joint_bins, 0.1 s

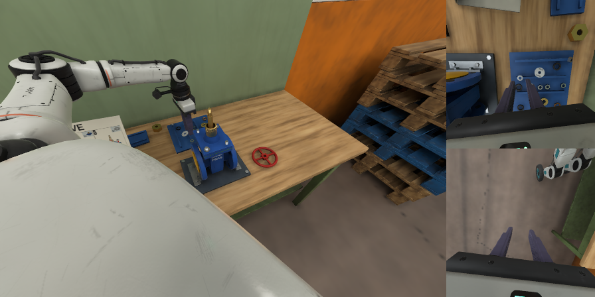R joints -8 125 0 72 125 -92 9, 382 -588 1128, 0 0 -100, 40 92 0, 45. L joints 92 78 -103 88 91 -79 -7, 427 506 871, -1 0 -100, 30 95 0, 29. Torso joints 366. Base. Head 40 49. Camera 130 51 1332, 50 43 -75, 64 -76 0

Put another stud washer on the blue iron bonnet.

128 128 128 128 128 128 128 91 123 126 127 126 128 134 128 58 128 128 128 128 128 128
